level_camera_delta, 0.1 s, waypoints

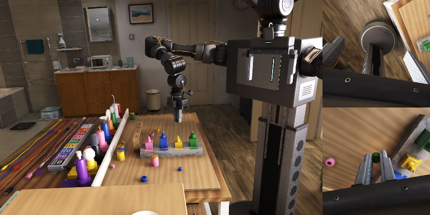R 66 437 1153, 0 100 1, 66 1 -75, 15. L 324 147 715, 0 100 0, -72 0 69, 110. Base. Camera 580, -2 30 95, 100 5 0

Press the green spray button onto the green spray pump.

R542490429500477499486 L500500500500500500500 B500500500
